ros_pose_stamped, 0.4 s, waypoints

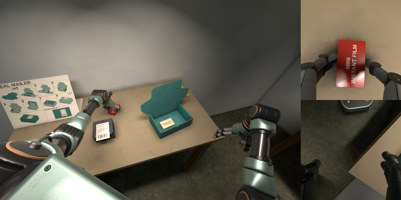R 578 -205 133, -2 8 -100, 9 99 8, 126, tips 0 -75 146, 12 74 147, -12 74 147. L 570 559 21, 36 9 -93, 22 -98 0, 62, tips 0 38 145, 12 -36 147, -12 -47 146. Base. Camera 126 36 750, 63 30 -71, 43 -90 0
right_pose: {position: {x: 0.5783, y: -0.2047, z: 0.1335}, orientation: {x: -0.045, y: -0.998, z: -0.038, w: 0.012}}
right_gripper: {position: 0.1261}
right_thumb: {thumb_x: 0.0000, thumb_y: -0.0749, thumb_z: 0.1455}
right_index: {index_x: 0.0115, index_y: 0.0740, index_z: 0.1468}
right_middle: {middle_x: -0.0115, middle_y: 0.0735, middle_z: 0.1466}
left_pose: {position: {x: 0.5702, y: 0.5588, z: 0.0210}, orientation: {x: -0.976, y: -0.109, z: -0.190, w: 0.023}}
left_gripper: {position: 0.0620}
left_thumb: {thumb_x: 0.0000, thumb_y: 0.0378, thumb_z: 0.1455}
left_index: {index_x: 0.0115, index_y: -0.0359, index_z: 0.1468}
left_middle: {middle_x: -0.0115, middle_y: -0.0468, middle_z: 0.1465}
base: {forward: 0.0000, left: 0.0000, turn_left: 0.000}

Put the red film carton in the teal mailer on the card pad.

right_pose: {position: {x: 0.5784, y: -0.2044, z: 0.1334}, orientation: {x: -0.045, y: -0.998, z: -0.038, w: 0.012}}
right_thumb: {thumb_x: 0.0000, thumb_y: -0.0748, thumb_z: 0.1459}
right_index: {index_x: 0.0115, index_y: 0.0740, index_z: 0.1469}
right_middle: {middle_x: -0.0115, middle_y: 0.0731, middle_z: 0.1471}
left_pose: {position: {x: 0.5696, y: 0.5585, z: 0.0185}, orientation: {x: -0.976, y: -0.110, z: -0.189, w: 0.019}}
left_gripper: {position: 0.0476}
left_thumb: {thumb_x: 0.0000, thumb_y: 0.0279, thumb_z: 0.1436}
left_index: {index_x: 0.0115, index_y: -0.0275, index_z: 0.1449}
left_middle: {middle_x: -0.0115, middle_y: -0.0379, middle_z: 0.1462}
base: {forward: 0.0001, left: -0.0001, turn_left: 0.000}
